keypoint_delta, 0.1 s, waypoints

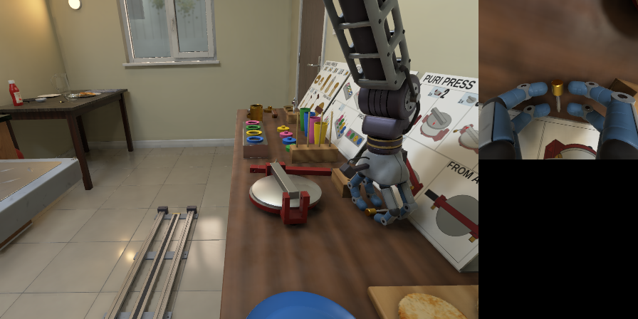R 286 331 501, 10 99 3, -29 0 96, 27, tips 18 -22 130, 18 22 130, -18 22 131, -18 -22 130. Base. Camera 331, -1 37 93, 100 3 0

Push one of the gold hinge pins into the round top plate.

R500480500499500504501500496t500500500i500499500m500499500r500501500 B500499500
